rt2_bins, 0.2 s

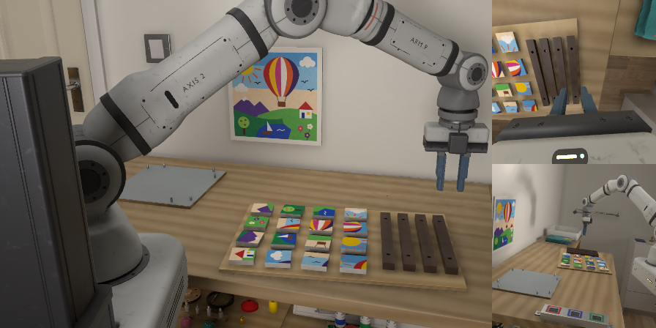R 341 -621 145, -1 1 -100, -12 -99 -1, 27. Base. Camera -669 -313 561, 94 9 -34, 8 -100 -4

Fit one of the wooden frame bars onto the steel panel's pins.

0 128 128 113 128 128 128 193 128 128 128
